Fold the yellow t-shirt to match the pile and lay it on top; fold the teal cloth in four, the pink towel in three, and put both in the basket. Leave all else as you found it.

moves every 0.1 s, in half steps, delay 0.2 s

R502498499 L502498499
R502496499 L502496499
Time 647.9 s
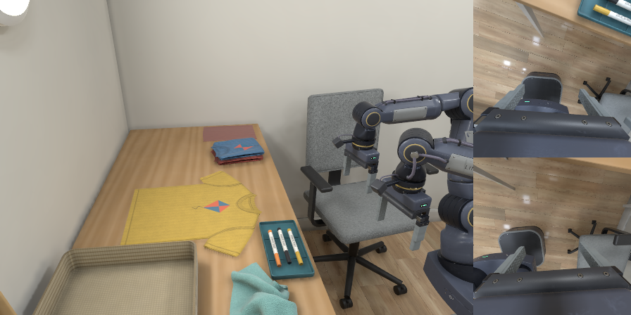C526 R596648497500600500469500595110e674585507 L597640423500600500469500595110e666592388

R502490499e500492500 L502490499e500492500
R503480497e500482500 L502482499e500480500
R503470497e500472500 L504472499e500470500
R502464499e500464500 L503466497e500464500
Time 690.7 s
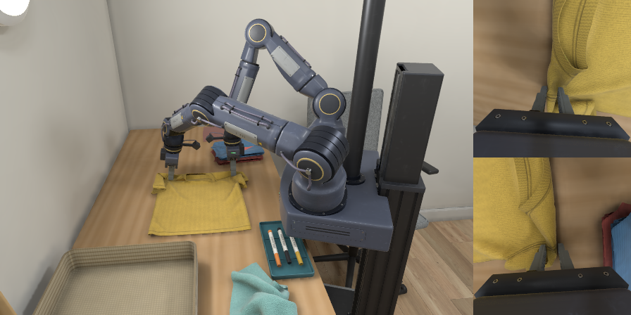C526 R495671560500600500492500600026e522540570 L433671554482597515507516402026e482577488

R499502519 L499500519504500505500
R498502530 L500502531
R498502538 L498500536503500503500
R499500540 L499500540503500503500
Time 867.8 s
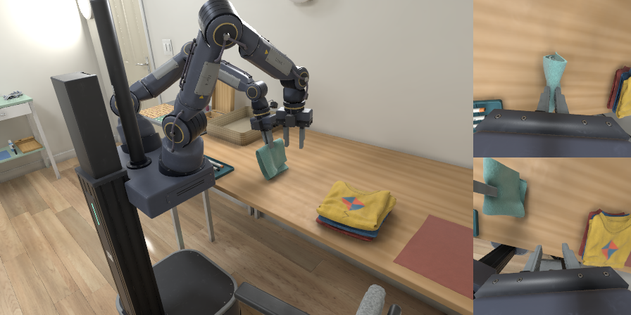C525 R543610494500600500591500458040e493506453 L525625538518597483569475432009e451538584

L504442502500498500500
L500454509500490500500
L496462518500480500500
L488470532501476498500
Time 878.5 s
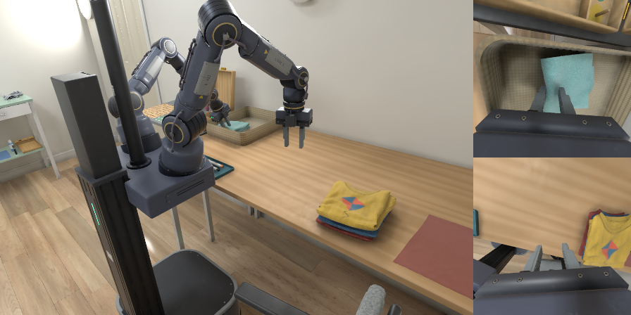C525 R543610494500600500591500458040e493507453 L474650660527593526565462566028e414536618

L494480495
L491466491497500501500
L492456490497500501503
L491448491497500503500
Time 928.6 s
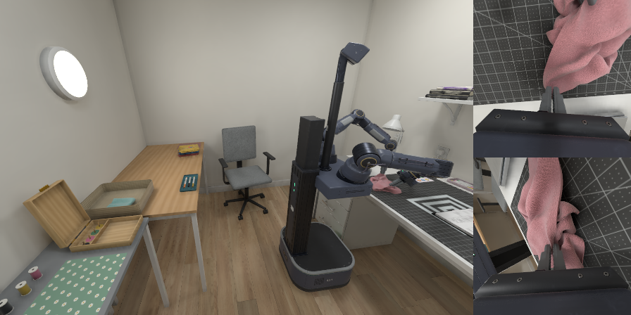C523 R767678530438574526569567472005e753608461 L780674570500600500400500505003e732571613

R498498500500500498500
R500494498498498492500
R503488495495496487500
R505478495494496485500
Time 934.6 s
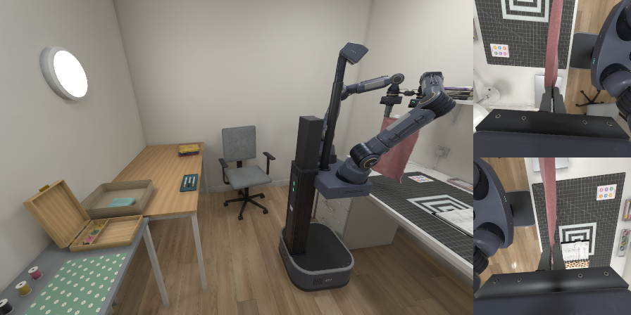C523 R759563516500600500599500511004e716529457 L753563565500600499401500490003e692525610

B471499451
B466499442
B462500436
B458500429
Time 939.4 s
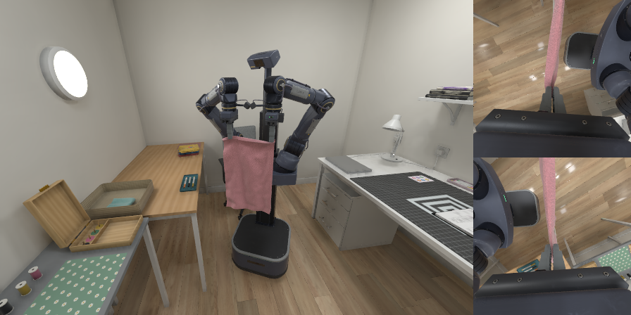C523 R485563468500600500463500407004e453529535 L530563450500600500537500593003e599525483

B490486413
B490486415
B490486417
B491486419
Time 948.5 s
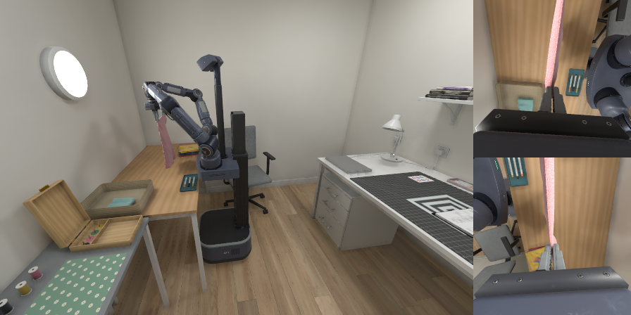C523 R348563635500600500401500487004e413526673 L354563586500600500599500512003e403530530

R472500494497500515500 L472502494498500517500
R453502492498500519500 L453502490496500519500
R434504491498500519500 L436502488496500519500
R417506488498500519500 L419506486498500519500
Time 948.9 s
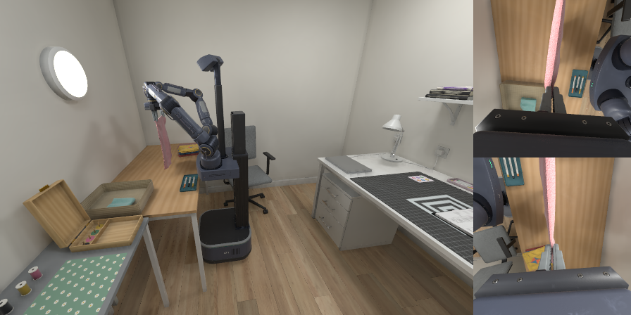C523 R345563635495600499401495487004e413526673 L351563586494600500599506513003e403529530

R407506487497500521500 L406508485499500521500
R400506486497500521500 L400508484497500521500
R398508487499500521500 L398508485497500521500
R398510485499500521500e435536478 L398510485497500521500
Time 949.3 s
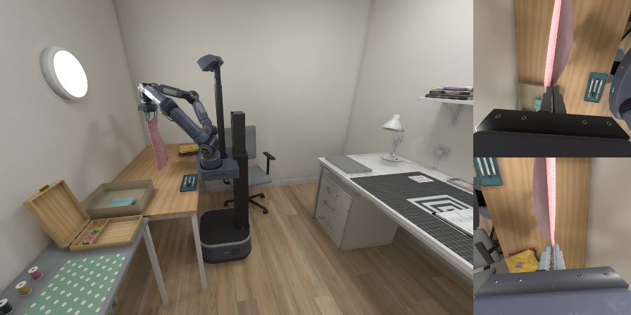C523 R328565632482598497403482487004e403530672 L334565583481598498597519513003e399533533

R400510486499500521500 L402510484497500521500
R411510488497500521500 L412510485497500521500
R425510488497500523500 L427510486497500521500
R447510492497502523500 L448510489497500521500
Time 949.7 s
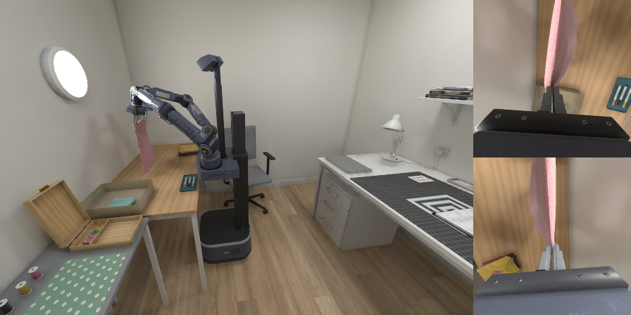C523 R306567630469595496406469487004e390537667 L312567581468595497594532512003e392540541

R466510496498500519500 L465512492496498519500
R483514498499500513500 L482514494
R496520499 L497520495499500506500
R502524500 L503526497e495502477
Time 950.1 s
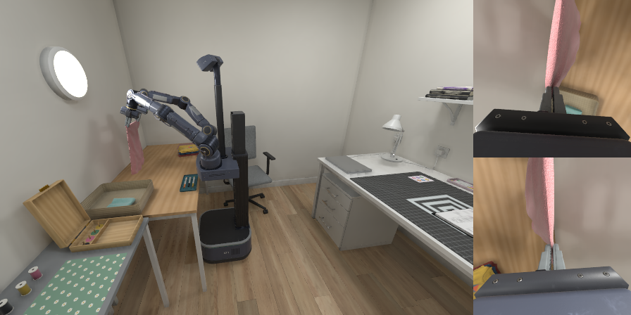C523 R293571628455589494412454488004e386540667 L299571579454589494588546511003e389543542

R506526499 L503528497
R506528501 L503528497
R509524502 L507522496
R515520501501500498500 L516518498501500496500
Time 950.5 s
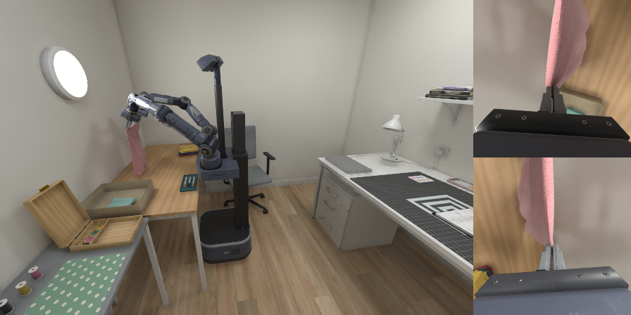C523 R293576628454588494412453488004e387541669 L299577579453588494587547511003e389543538

R525516502503500493500e502504510 L527516500500498492500
R538512506502500491500e512498516 L539514501500498492500
R551512507500500492500e522490517 L550512505500500492500
R559512507500502492500e529486518 L556512503502500491500
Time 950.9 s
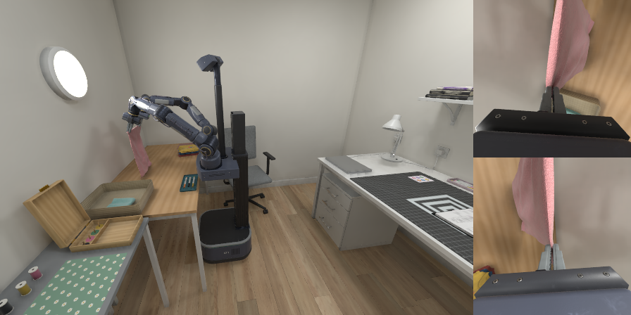C523 R296581628457590495411456488004e389540672 L303581579457590494589544512003e390542535

R561514508502500489500 L561514504502500489500
R559518507501500487500 L559520505501500487500
R557524507501500487500 L559526505501500487500
R560530509503500487500 L559530505501500487500
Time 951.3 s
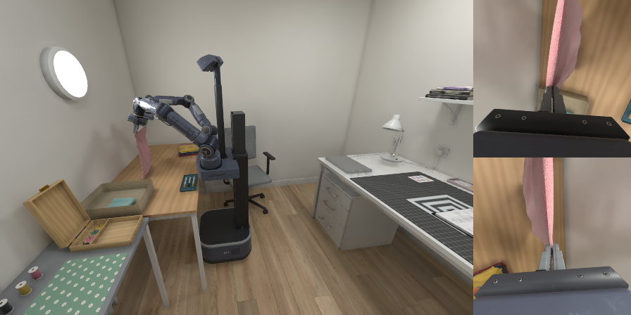C523 R306584630462592495409461488004e394538675 L312584581462592495591539512003e393539531

R563532508503500487500 L563532506501500487500
R565536507503500487500 L565536506501500485500
R563538508503500485500 L563540506501500485500
R561540508501500487500e522496513 L561542504501500487500
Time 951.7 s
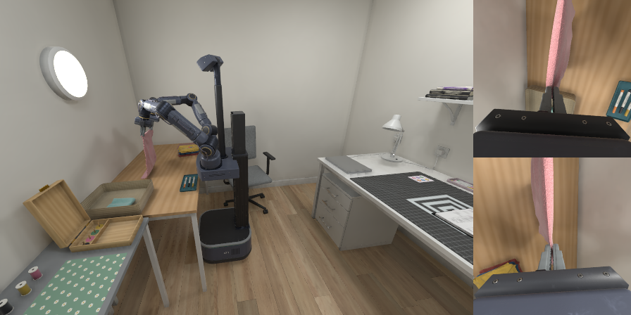C523 R318590631470595496406470487004e401535677 L324590582470595496594531512003e396536527

R561544508501500487500 L563546504501500487500
R563548508501500487500 L563548506501498487500e500504484
R561548506501500487500 L561548506502498489500
R563550508503500487500 L561552506501500487500
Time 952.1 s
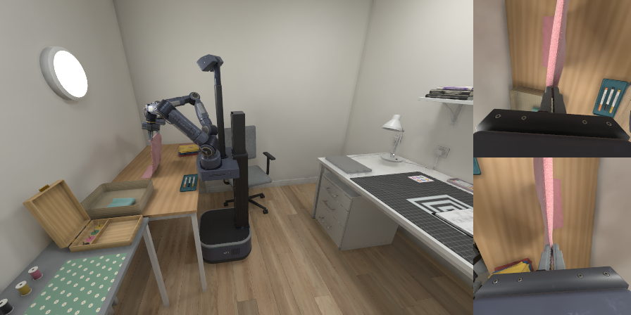C523 R331599633479598497403478487004e407533680 L337599584478598497597522512003e398535524

R561550508504500489500 L561550504501500487500
R561552508502500489500 L561552504502500489500
R561550508502500491500 L561550506502500491500
R561550508502500491500 L563552506502500491500
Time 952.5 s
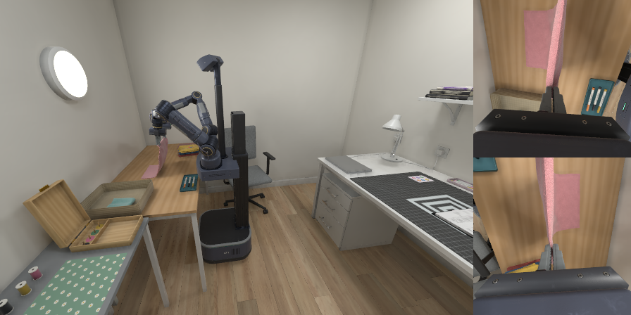C523 R343610635487599499402486487004e412531681 L349610586486599498598514513003e398535522

R561550506502500491500 L561552504500500492500
R555548506500502492500e504504509 L554550504500500492500
R553548508500502492500 L554550504500500490500
R551550507502500491500 L550552505500500492500
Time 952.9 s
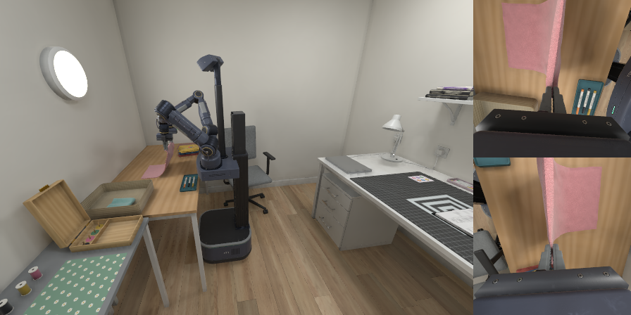C523 R355621636492600499401492487004e415530681 L362621587492600499599508513003e398535521

R549554507503500493500 L548554505501500494500
R540546505501500496500 L540546503501500494500e481518505
R531536503501500496500 L531536501
R519520502501500496500 L520522499501500496500
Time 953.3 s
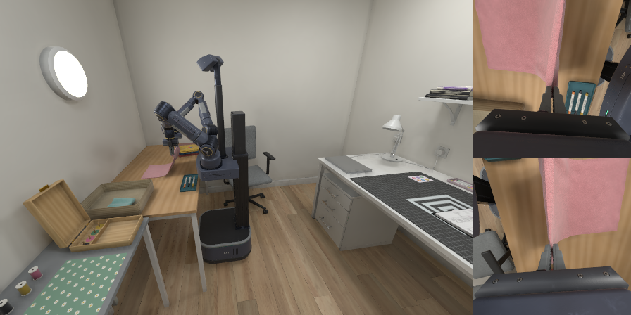C523 R365633638498600500401498487004e415531683 L372633589497600500599503513003e396537523

hold
hold
hold
hold
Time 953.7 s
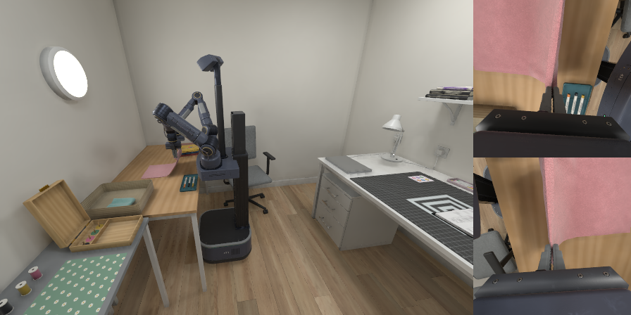C523 R369638638500600500401500487004e413533684 L376638589500600501599500513003e393539524

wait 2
R502508500 L501510498
R500520498500498500500 L501522498
R497534497 L501534498498498500500
R493540497502498500500 L501540498
R493540497 L501540498500498500500
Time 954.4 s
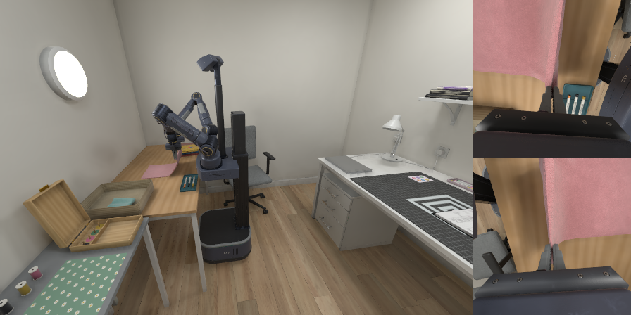C523 R369642638500600500401500487004e409536685 L375642589500600500599500514003e392541525

R491532496500498500500 L500534498
R487520497 L495522497
R483510496e479522507 L489510496
R477504497 L480504494
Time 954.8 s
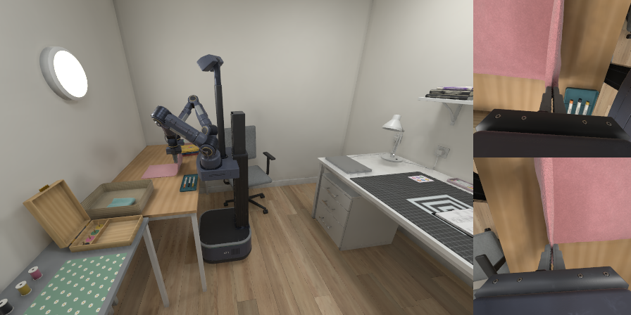C523 R367649637500600500401500485004e403540686 L375649589500600500599500514003e389544527

R472502496 L472504494
R470502495 L468506493
R470506495 L468506493
R470510495 L468510493
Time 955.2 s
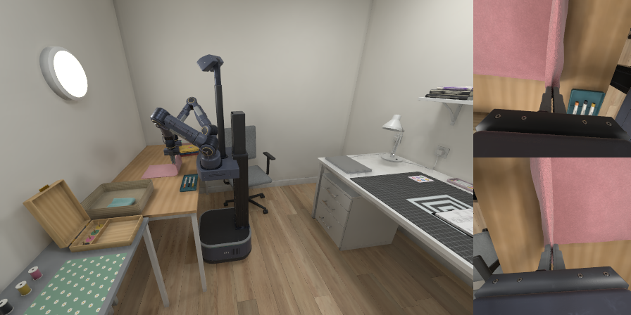C523 R361650637500600500401500485004e399544687 L369650588500600500599500514003e387546527

R468512495 L468514493
R466518496 L468518493
R466522496 L468522493
R468524495 L468526495
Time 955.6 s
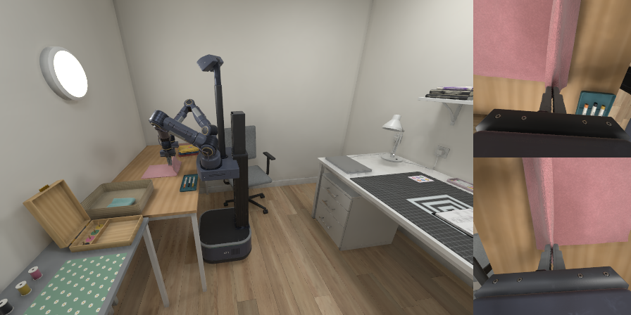C523 R353654636500600500401500485004e392550686 L361654587500600500599500514003e384550527

R468524493 L468526493
R470528495 L470528493
R472528494e470536497 L472530494
R474530496e473536498 L474530496
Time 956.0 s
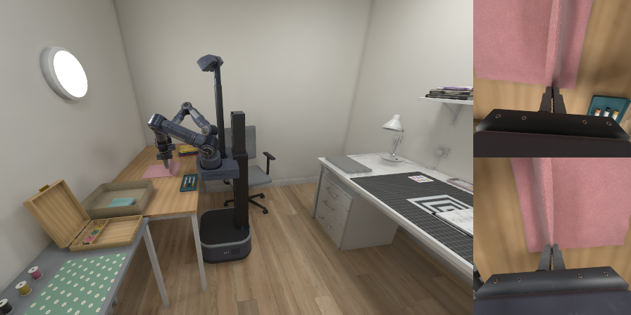C523 R345660635500600500401500485004e385556685 L354660586500600500599500514003e381556528

R475530498e474534496 L476530495e484536500
R477528497 L478530495
R481526496 L480528494
R483524496 L482526494
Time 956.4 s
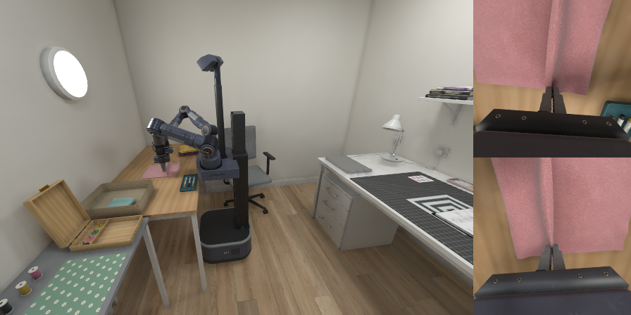C523 R339666634500600500401500485004e380563684 L348666586500600500599500514003e377563528

R485522497 L485522495
R489518498 L489516496
R493512497 L493512497
R498506499 L497506497
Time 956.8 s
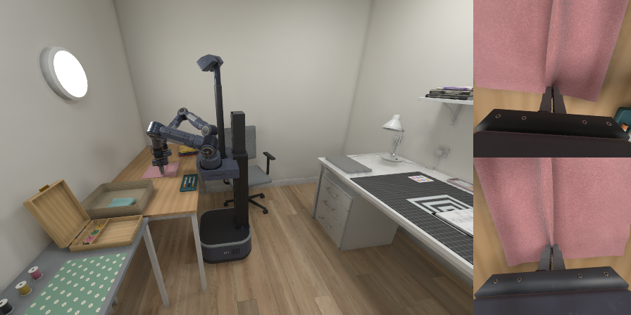C523 R336671634500600500401500485004e377566683 L344671585500600500599500514003e376566529

hold
hold
hold
R502502500 L500504498
R500504500500500500510 L498506499500500500510
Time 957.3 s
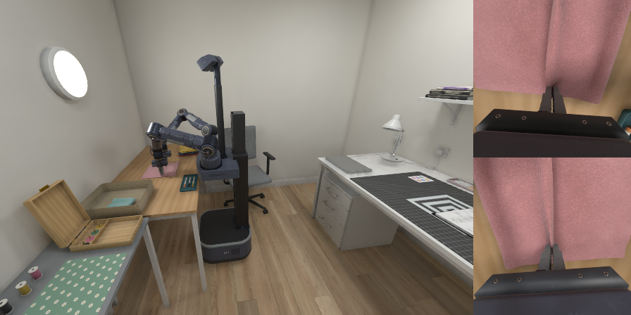C523 R335673633500600500401500485004e376568682 L344673585500600500599500514003e375568529

R500504500500500500505 L498506499500500500506
R500502498502500500512 L497502497500500500513
R498500499 L495500497
R493500497500500500520 L493500497500500500511
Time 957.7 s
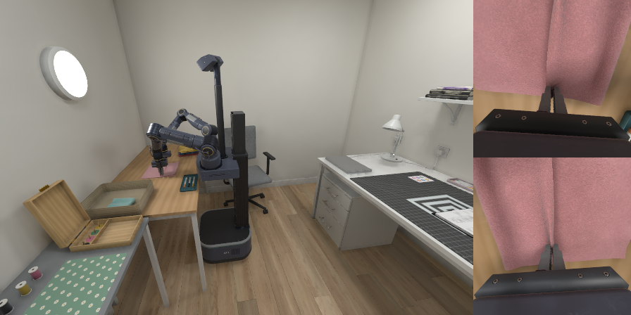C523 R335674633500600500401500485004e376569682 L343674585500600500599500514013e375569529

R493500496 L494500499
R493496496500500500515 L494498499500500500517
R495486497 L496488499
R496476499 L496474499
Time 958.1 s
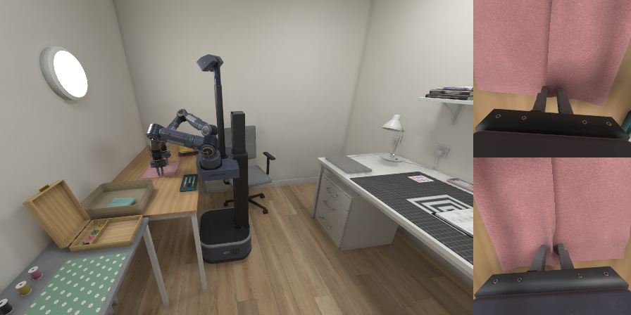C523 R333674633500600500401500486025e375569681 L341674585500600500599500514025e374570530

R496464499 L496462499
R496456499 L496456499
R494458499 L493460497
R492468500e505496505 L491468496
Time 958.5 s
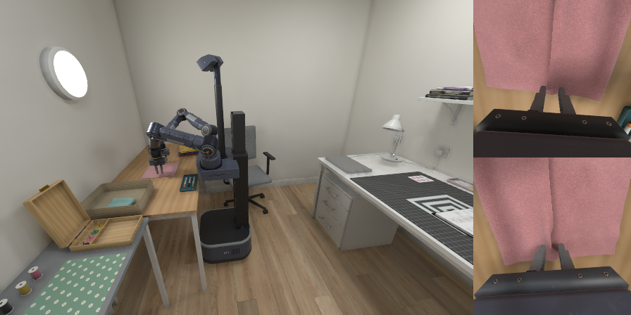C523 R332668633500600500401500486025e376567681 L340668584500600500599500514025e375567529

R480484501e496508501 L480484494
R467496501e486518493 L468496495
R449502500 L451502493
R434502501 L436502490
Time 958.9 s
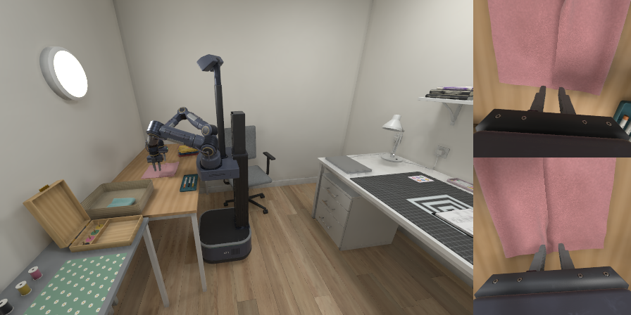C523 R327663634500600500401500486025e376566681 L335663584500600500599500514025e376566529

R424502501 L427504488
R420502500 L423504487
R424502499 L427502488
R432502499 L436502488
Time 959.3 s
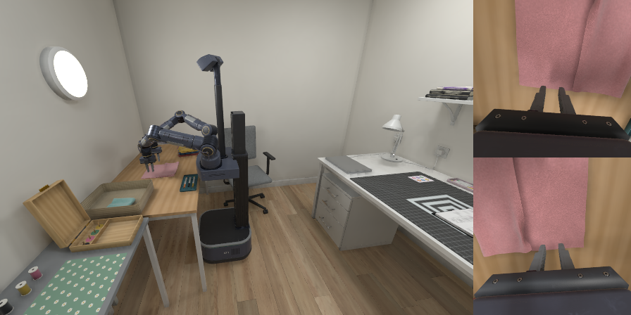C523 R311664634501600500401501486025e370573675 L319664582500600500599500514025e373575533

R451502499 L453500490
R467500499 L470500495
R484498500 L485498497
hold
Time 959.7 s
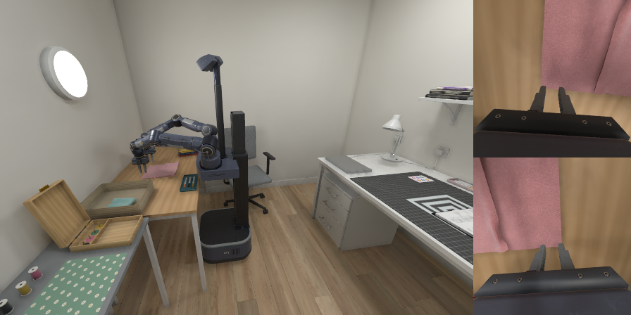C523 R300665634501600500401501486025e365579669 L308664580500600500599500514025e371581538

hold
hold
R502508500e499516502 L501510498
R504520499 L503522497
R504530499 L504532499
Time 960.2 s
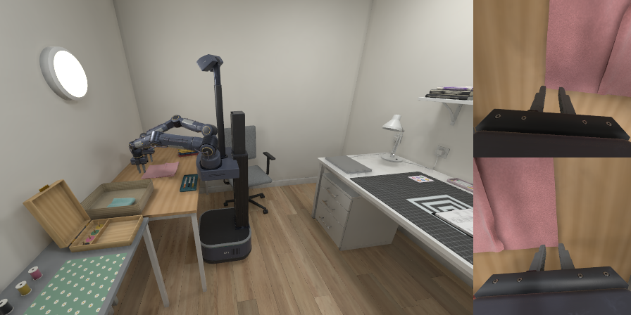C523 R298665634500600500401500485025e365581668 L307665580500600500599500514025e371584539

R503534497 L502534500
R504530499 L501530498
R502520500 L501522498
R501514498 L504516499e496524501
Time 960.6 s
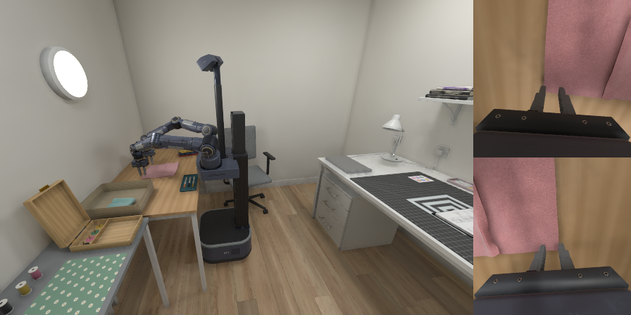C523 R298672634500600500401500485025e364585668 L307672580500600500599500514025e370588540

R501514498 L504514499e498520500
R501510498 L503510497
R502506500 L501506498
hold
